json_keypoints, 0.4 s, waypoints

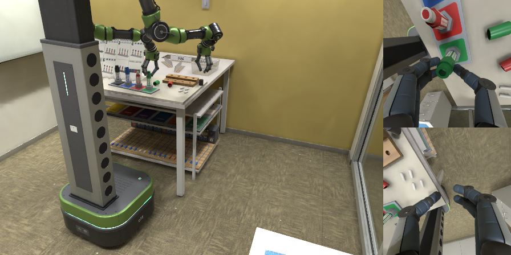R 482 -405 937, 0 0 -100, -25 -97 0, 24, tips 0 -21 145, 12 20 147, -12 20 147. L 405 -69 878, -22 10 -97, 88 -40 -24, 21, tips 0 19 145, 12 -21 147, -12 -17 146. Base. Camera -1124 -1146 1437, 80 40 -45, 46 -89 2
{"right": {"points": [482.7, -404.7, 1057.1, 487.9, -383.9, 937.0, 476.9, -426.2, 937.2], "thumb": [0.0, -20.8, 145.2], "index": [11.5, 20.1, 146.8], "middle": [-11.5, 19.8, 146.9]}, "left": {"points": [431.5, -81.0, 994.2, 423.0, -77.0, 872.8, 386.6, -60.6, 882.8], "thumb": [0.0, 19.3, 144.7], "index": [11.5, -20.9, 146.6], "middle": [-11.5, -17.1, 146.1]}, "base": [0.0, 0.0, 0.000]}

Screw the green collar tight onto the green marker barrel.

{"right": {"points": [483.3, -404.5, 1056.9, 488.4, -383.9, 936.8, 477.5, -426.0, 937.0], "thumb": [0.0, -21.1, 145.3], "index": [11.5, 19.9, 146.1], "middle": [-11.5, 19.7, 146.9]}, "left": {"points": [432.0, -81.0, 994.4, 417.1, -73.6, 874.8, 394.1, -62.4, 881.3], "thumb": [0.0, 15.1, 143.7], "index": [11.5, -14.2, 144.7], "middle": [-11.5, -14.0, 145.1]}, "base": [0.0, 0.1, 0.000]}
